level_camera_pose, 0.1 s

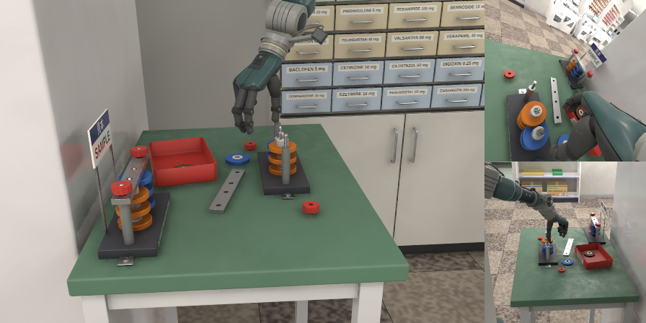R 30 295 963, 2 100 0, -71 2 -71, 72, tips 15 3 124, 24 90 125, 6 90 126, -10 40 65, -22 39 58. Camera 406, -1 37 93, 100 3 0
R508574491502600500429502429072t500500500i500500500m500500500r500500500l500500500

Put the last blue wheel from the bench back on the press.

R501583498502600500436501423072m500499500r500500501
